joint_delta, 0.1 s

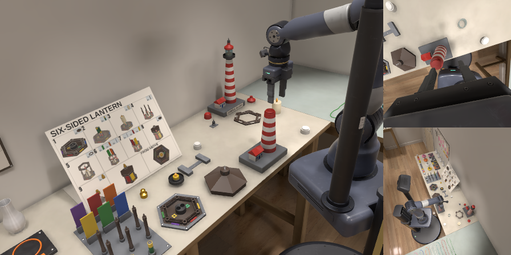R joints -28 0 108 1 72 6, 305 135 239, -1 1 -100, 38 -93 -1, 56. Torso joints 526. Base. Camera -595 733 772, 82 -25 -52, -34 -94 -8

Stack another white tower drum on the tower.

R587505528499467433500 B500500500
